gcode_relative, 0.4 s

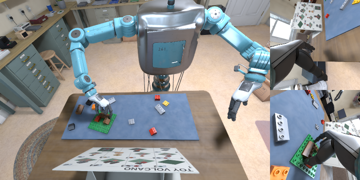R 472 -418 44, 33 -14 -94, 38 93 0, 49, tips 17 3 124, 20 90 126, 7 44 65. L 561 241 157, 28 20 -94, -57 82 0, 96, tips 15 12 123, 21 -106 124, 4 -106 125. Base. Camera 884 -182 685, -68 -6 -73, 1 100 -9

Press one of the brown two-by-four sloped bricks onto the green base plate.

T1 G91 G1 X6.8 Y21.5 Z20.2 A3.7 B9.1 C0.9 S51.2
T1 M100 (thumb) -0.4 1.9 0.3
T1 M100 (index) -2.7 -2.4 -0.5
T1 M100 (middle) 0.0 0.3 4.9
